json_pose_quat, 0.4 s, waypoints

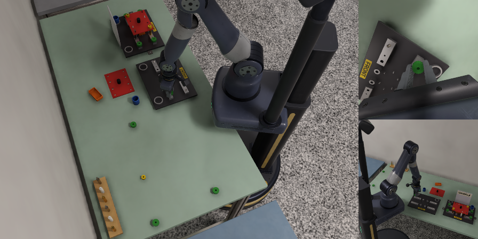R 366 9 879, 0 0 -100, 18 98 0, 25. Base. Camera 214 857 2134, 6 -49 -87, -99 -12 -1
{"arm": {"position": [0.366, 0.009, 0.879], "rotation": [0.000, 0.092, 0.996, -0.001], "gripper": 0.025}, "base": [0.000, 0.000, 0.000]}

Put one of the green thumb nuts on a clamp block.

{"arm": {"position": [0.366, 0.008, 0.868], "gripper": 0.019}}
